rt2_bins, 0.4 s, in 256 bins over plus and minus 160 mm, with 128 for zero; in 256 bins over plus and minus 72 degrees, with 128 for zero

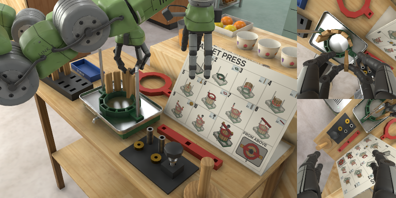R 571 -331 343, 0 0 -100, 64 77 1, 126, tips 18 -74 147, 18 74 147, -18 74 147, -18 -74 147. L 559 -72 214, -2 1 -100, 56 -83 -2, 53, tips 18 34 147, 18 -34 147, -18 -11 148, -18 11 148. Base. Camera -6 -782 728, 55 60 -58, 74 -67 1

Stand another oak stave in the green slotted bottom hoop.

0 128 128 128 128 128 128 0 128 128 128 128 128 128 128 128 128 128 128 128 143 123 105 129 128 120 148 128 128 128 128 128 128 128 128 128 128 128 128 128 128 128
